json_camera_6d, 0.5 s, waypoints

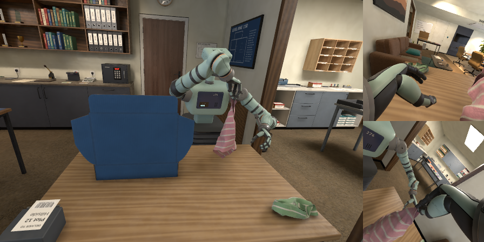R 245 -110 816, 11 90 42, 88 -29 38, 0, tips 11 39 103, 19 41 105, 3 37 103. L 401 121 922, -79 57 -22, -47 -33 82, 43, tips 12 -12 105, 18 -67 105, 3 -68 105. Base. Camera 566, 5 -94 -35
{"right": {"position": [0.245, -0.110, 0.816], "rotation": [-0.460, -0.329, 0.824, 0.881, -0.285, 0.378], "gripper": 0.000, "thumb": [0.011, 0.039, 0.103], "index": [0.019, 0.041, 0.105], "middle": [0.003, 0.037, 0.103]}, "left": {"position": [0.401, 0.121, 0.922], "rotation": [-0.396, -0.752, -0.527, -0.465, -0.331, 0.821], "gripper": 0.043, "thumb": [0.012, -0.012, 0.105], "index": [0.018, -0.067, 0.105], "middle": [0.003, -0.068, 0.105]}, "base": [0.000, 0.000, 0.000]}

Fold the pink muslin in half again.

{"right": {"position": [0.245, -0.110, 0.817], "rotation": [-0.453, -0.328, 0.829, 0.884, -0.289, 0.368], "gripper": 0.000, "thumb": [0.016, 0.058, 0.093], "index": [0.015, 0.024, 0.096], "middle": [0.004, 0.033, 0.101]}, "left": {"position": [0.400, 0.121, 0.923], "rotation": [-0.396, -0.752, -0.527, -0.465, -0.331, 0.821], "gripper": 0.044, "thumb": [0.012, -0.011, 0.105], "index": [0.018, -0.067, 0.105], "middle": [0.003, -0.068, 0.105]}, "base": [0.000, 0.001, 0.000]}
